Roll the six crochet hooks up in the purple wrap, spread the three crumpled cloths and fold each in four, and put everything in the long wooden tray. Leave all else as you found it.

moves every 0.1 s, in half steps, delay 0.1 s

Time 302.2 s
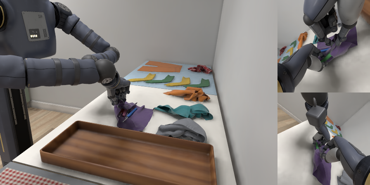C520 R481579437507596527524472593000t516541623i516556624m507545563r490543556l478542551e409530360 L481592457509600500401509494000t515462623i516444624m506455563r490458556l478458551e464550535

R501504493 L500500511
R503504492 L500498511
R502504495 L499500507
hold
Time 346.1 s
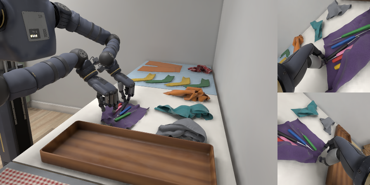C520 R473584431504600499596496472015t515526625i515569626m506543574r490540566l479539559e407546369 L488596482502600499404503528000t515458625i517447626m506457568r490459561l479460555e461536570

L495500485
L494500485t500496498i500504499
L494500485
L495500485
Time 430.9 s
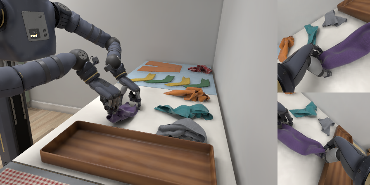C520 R477583423502600505598499478000t516541623i516556625m507545563r490543556l478542551e401542362 L493597468494598480404500528052t515499624i515409625m506457574r490460566l478461559e462540565

Lt500497500i500501500r500500501
L498502501t500498500i500502500m500500501r500500501l501500501
Lt500492500i501509500m500500497r500500497l501499498
Lt500487500i501513500
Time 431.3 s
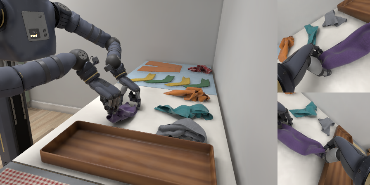C520 R477583423502600505598499478000t516541623i516556625m507545563r490543556l478542551e401542362 L493597468494598480404500528046t515495625i515412626m506457574r490460566l479461560e462540565

Lt500487500i501512500m500500497r500500497l501500497
Lt500488499i500510499m500500497r500500497l500500498
Lt500491499i500507499m500500497r500500497l500500498
Lm500500497r500500497l500500498
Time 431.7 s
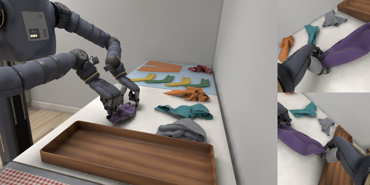C520 R477583423502600505598499478000t516541623i516556625m507545563r490543556l478542551e401542362 L492597468494598480404499528025t516482624i516427625m506457569r490460561l479460556e462540565

Lt500496500m500500497l500500498
Lm500499498r499499499l500499498
Lm500499500r499499500l500499500
Lm500500502r500499502l500500502
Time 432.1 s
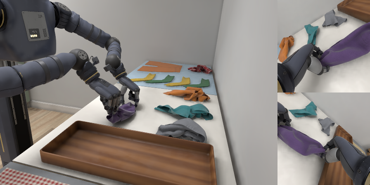C520 R477583423502600505598499478000t516541623i516556625m507545563r490543556l478542551e401542362 L492597468494598480404499528023t516480624i516429625m506456566r490460559l479460554e462540565

Lt499499500i499499500m500500503r500500502l500500502
Lt499504500i499494501m500500504r500500502
Lt499509500i499488501m500500505r500501503l500500502
Lt499511500i500487500m500500505r500501503
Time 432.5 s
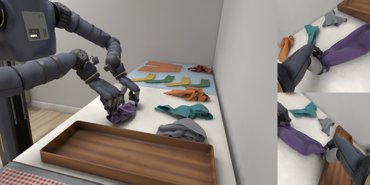C520 R477583423502600505598499478000t516541623i516556625m507545563r490543556l478542551e401542362 L492597468494598480404500528025t515481624i515426625m506456570r490459562l478460556e462540565

Lt500510500i500488500r500501503
Lt500505500i500492499r500500502l500500501
Lt500504500i500497500l500500501
Li500501500r500499501
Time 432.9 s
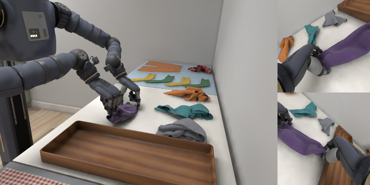C520 R477583423502600505598499478000t516541623i516556625m507545563r490543556l478542551e401542362 L493597468494598480404500528041t515490624i515413625m506456574r490460565l478460558e462540565

L497500499t500498500l501501502
Lt500492500i500507500m500500499r500500499l501501501
Lt501487499i501510500m500500497r500500497l501500498
Lt501485499i501512500
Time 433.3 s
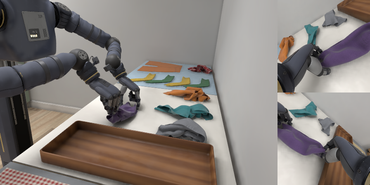C520 R477583423502600505598499478000t516541623i516556625m507545563r490543556l478542551e401542362 L492597468494598480404499528037t515488624i515417625m506456574r490460565l479461559e462540565

Lt500502500i500499500m500500501r500500501l500500501
Ll500500502
hold
Lt499505500r500500501l500501501
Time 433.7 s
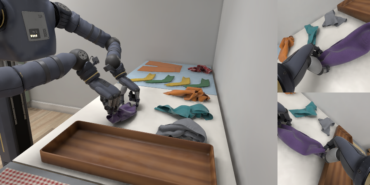C520 R477583423502600505598499478000t516541623i516556625m507545563r490543556l478542551e401542362 L492597468494598480404500528034t516486624i515419625m506456574r490460565l479460559e462540565

L498500501499500498500t499501500i500502500
L498500501498500496500t500496500i500503500
Lt500491499i500508499m500500498r500500498l500500498
Lt501486499i501512499m500500497r500500497l501500497
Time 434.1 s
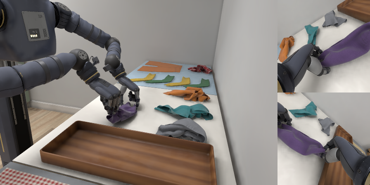C520 R477583423502600505598499478000t516541623i516556625m507545563r490543556l478542551e401542362 L492596468495598480404501528031t515484624i515422625m506456574r490460566l478461559e462540566

Lt500485498i501512498m500500497
Lt500490499i501508499m500500497r500500497l501499497
Lt500497500i500502500m500500497r500500497
Lm500500497l500500498
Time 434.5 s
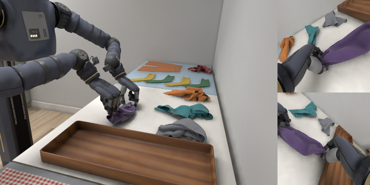C520 R477583423502600505598499478000t516541623i516556625m507545563r490543556l478542551e401542362 L492597468495598480404501528012t516472623i516432624m507456570r490460562l479461556e462540566

L497500499t500501501i500499501
Lt499503501i499498501m500500501r500500501l500500501
Lt499506501i499496501m500500505r500499504l500500504
Lt499507501i499496501m500500506r500500504
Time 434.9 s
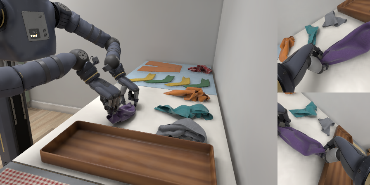C520 R477583423502600505598499478000t516541623i516556625m507545563r490543556l478542551e401542362 L492597468495598480404501528015t515473624i515430625m507456569r490460561l479461555e462540566

Lt500507500i500497500m500500502r500499503l500500503
Lt500507501m500500502r500500502
hold
Lt500505501
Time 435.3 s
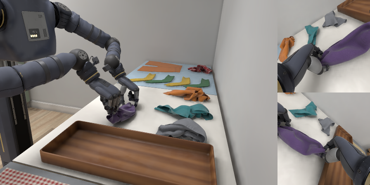C520 R477583423502600505598499478000t516541623i516556625m507545563r490543556l478542551e401542362 L492596468495598480404501528023t515479624i515427625m507456574r491460566l479461559e462540565

Lt500498500i500502500
Lt500492499i500507499m500500499r500500499l500500499
Lt501486497i501512498m500500497r500500497l500500497
Lt500486497i501512498l501500497
Lt500489498i501509498m500500497r500500497
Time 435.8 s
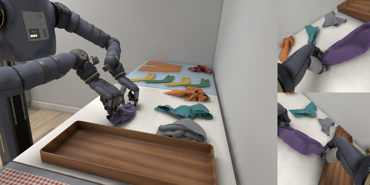C520 R477583423502600505598499478000t516541623i516556625m507545563r490543556l478542551e401542362 L492597468495598480404501528011t516471623i516435624m507456572r491460564l478461557e462540565

Lt500498500i500501500m500500497r499500497l501499498
Lt500502501i500498501m500500497l500500498
L498498501m500500497r500500497l500500498
Lt500501501i500500501r500499498l500499498
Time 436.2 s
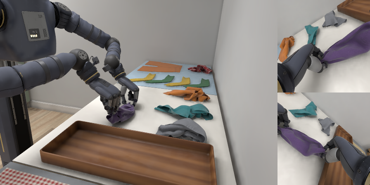C520 R477583423502600505598499478000t516541623i516556625m507545563r490543556l478542551e401542362 L492597468495598480404501528006t515468623i516437624m507456568r490460560l479460555e462540566

Lt500499500i500502500l500499499
Lt500498500
L499500498t500497499i500503499r500499500
Lt500497500m500499499
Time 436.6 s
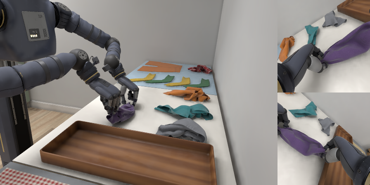C520 R477583423502600505598499478000t516541623i516556625m507545563r490543556l478542551e401542362 L492597468495598480404501528005t516467623i516438625m507456567r490459559l478459553e462540566

L498500501
L498500501
hold
L500498500t500499500i500502500
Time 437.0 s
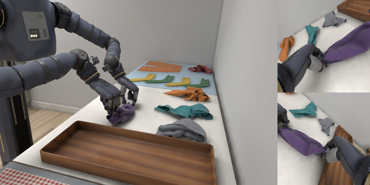C520 R477583423502600505598499478000t516541623i516556625m507545563r490543556l478542551e401542362 L491597468495598480404501528002t516465623i516440624m507456566r490458559l478459554e462540566

L500498500e504494500
Le504494500
Lt500498500i500502500
hold
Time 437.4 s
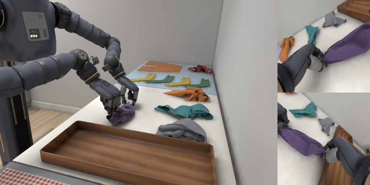C520 R477583423502600505598499478000t516541623i516556625m507545563r490543556l478542551e401542362 L491596468495598480404501528001t516464623i516441624m507456566r490458559l478459554e462539566

Li500502500
Lt500497499i500503499
hold
hold
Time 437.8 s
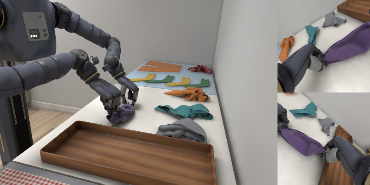C520 R477583423502600505598499478000t516541623i516556625m507545563r490543556l478542551e401542362 L491596468495598480404501528000t516463623i516442624m507456566r490458559l478459554e462539566

hold
Li500502500
hold
hold
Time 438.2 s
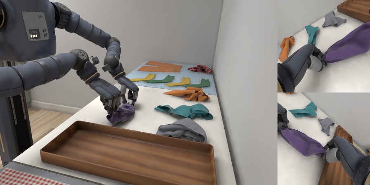C520 R477583423502600505598499478000t516541623i516556625m507545563r490543556l478542551e401542362 L491596468495598480404501528000t516462623i516443624m507456566r490458559l478459554e462539566

hold
L500494500
L500490500
L500488500
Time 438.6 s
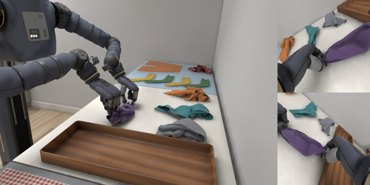C520 R477583423502600505598499478000t516541623i516556625m507545563r490543556l478542551e401542362 L491595468495598480404501528000t516462623i516443624m507456566r490458559l478459554e462539566

L500486500
L500486500
L500486500
L500486500
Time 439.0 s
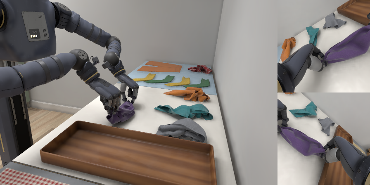C520 R477583423502600505598499478000t516541623i516556625m507545563r490543556l478542551e401542362 L491593468495598480404501528000t516462623i516443624m507456566r490458559l478459554e463538566

R498498501 L500486500
L500484500t500499500
R500498500 L500484500
R500496500 L498484501i500501500
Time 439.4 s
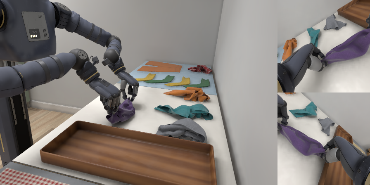C520 R477583423502600505598499478000t516541623i516556625m507545563r490543556l478542551e401542362 L491589468495598480404501528000t516461623i516444624m507456566r490458559l478459554e463537566

L498484501t500499500
R501496502 L500482500i500502500
R501494502 L500480500
R500494500 L500480500t500498500
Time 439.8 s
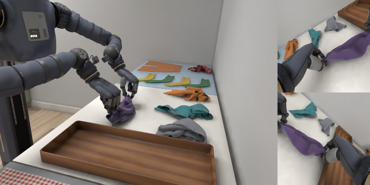C520 R477582423502600505598499478000t516541623i516556625m507545563r490543556l478542551e402542362 L491585468496598480404501528000t516461623i516445625m507456566r490458559l478459554e464536566

R500494500 L500482500
R500494500 L498480501t500497499i501502499
R499494503 L498480501e505486502
L500488500
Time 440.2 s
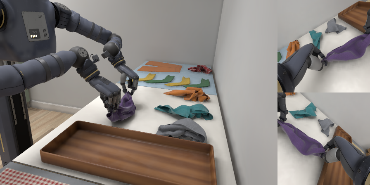C520 R477581424503600505598499478000t516541623i516556625m507545563r490543556l478542551e402542362 L491581468496598479404502528000t516460623i517444624m507456566r490458559l478459554e465533567

R500498500 Li500503499
hold
hold
hold
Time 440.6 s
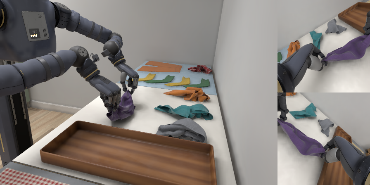C520 R477581423502600505598499478000t516541623i516556625m507545563r490543556l478542551e402541362 L491581468495598480404501528000t516461623i516445624m507456566r490458559l478459554e465533567

hold
hold
R498490501 L500490500
R498480501 L500480500
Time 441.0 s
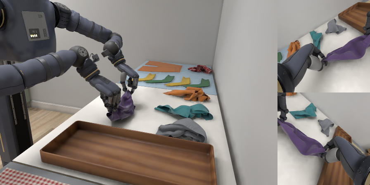C520 R477580423502600505598499478000t516541623i516556625m507545563r490543556l478542551e402541362 L491580468495598480404501528000t516461623i516445624m507456566r490458559l478459554e465533566

R500476500 L500474500
R500478500 L498476501
R500478500 L500476500
R500476500 L500476500
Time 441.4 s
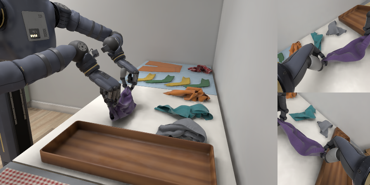C520 R477575423502600505598499478000t516541623i516556625m507545563r490543556l478542551e403540362 L491575468496598480404501528000t516461623i516445624m507456566r490458559l478459554e466531567

R500476500 L500476500
R500476500 L500478500
R500476500 L500476500
R500478500 L500478500
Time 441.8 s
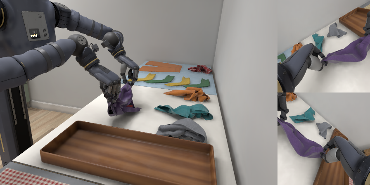C520 R477570423503600505598499478000t516541623i516556625m507545563r490543556l478542551e405538361 L491570468495598480404501528000t516461623i516445624m507456566r490458559l478459554e467529566

L500486500
R500496500
hold
hold
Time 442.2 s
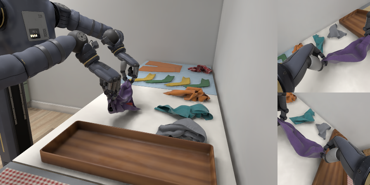C520 R477568423502600505598499478000t516541623i516556625m507545563r490543556l478542551e405537361 L491568468495598480404501528000t516461623i516445624m507456566r490458559l478459554e467528566

hold
hold
hold
hold
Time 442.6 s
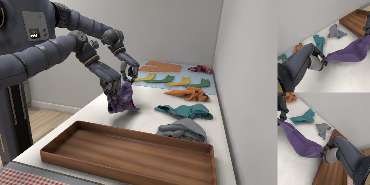C520 R477568423502600505598499478000t516541623i516556625m507545563r490543556l478542551e405537361 L491568468495598480404501528000t516461623i516445624m507456566r490458559l478459554e467528566

hold
R492504501 L493502503
R486510504 L485506505
R485512505 L483508505
